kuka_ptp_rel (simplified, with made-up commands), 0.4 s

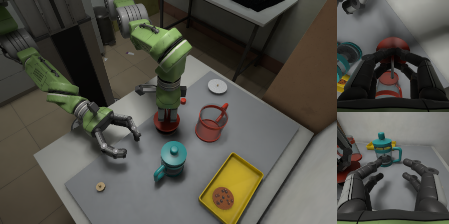R joints 0 -62 86 71 39 -26 63, 579 -150 87, 95 20 -24, 20 -98 0, 45, tips 18 -31 147, 18 31 146, -18 31 146, -18 -32 146. L joints -21 26 60 28 61 -149 36, 583 1 82, 0 -1 -100, -70 71 0, 0, tips 19 10 143, 18 0 141, -18 -2 141, -18 8 142. Torso joints 690. Base. Camera 825 -265 600, -39 44 -81, 71 70 4

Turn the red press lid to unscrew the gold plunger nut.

R: PTP_REL {A1 0.00, A2 -0.06, A3 0.03, A4 0.04, A5 0.01, A6 0.00, A7 0.00}
R: GRIP(45.6)
L: PTP_REL {A1 0.01, A2 0.98, A3 -6.41, A4 8.40, A5 6.39, A6 -7.56, A7 -43.29}
L: GRIP(5.4)
L: SET_thumb({thumb_x 0.4, thumb_y 23.8, thumb_z 12.0})
L: SET_index({index_x 0.0, index_y -31.4, index_z 21.0})
L: SET_middle({middle_x 0.0, middle_y -31.3, middle_z 19.2})
L: SET_ring({ring_x 0.0, ring_y 32.7, ring_z 18.2})
